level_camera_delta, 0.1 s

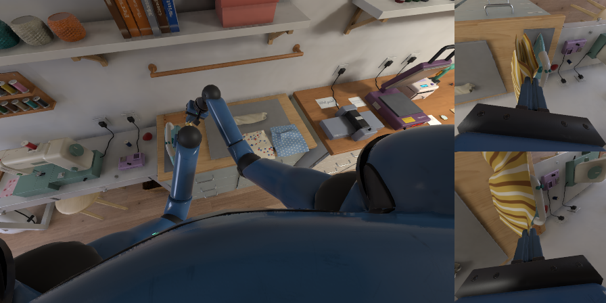R -195 601 513, -59 80 12, -81 -58 -10, 3. L -197 600 359, -34 86 38, -94 -34 -6, 3. Base. Camera 1715, 0 88 48, 100 0 0

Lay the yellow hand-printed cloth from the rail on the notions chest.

R482510491502489497497 L496510490502490493497
